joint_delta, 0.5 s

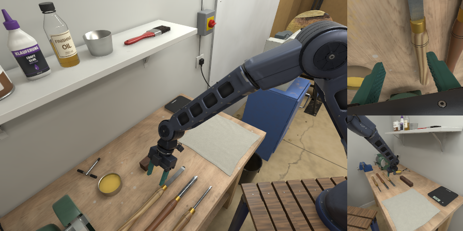R joints -61 33 13 103 34 36 -91, 298 664 963, -35 35 -87, -70 -71 -1, 62. Camera -144 589 1682, 75 -2 -66, -6 -100 -4

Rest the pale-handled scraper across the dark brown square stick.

R480488504523509481510500
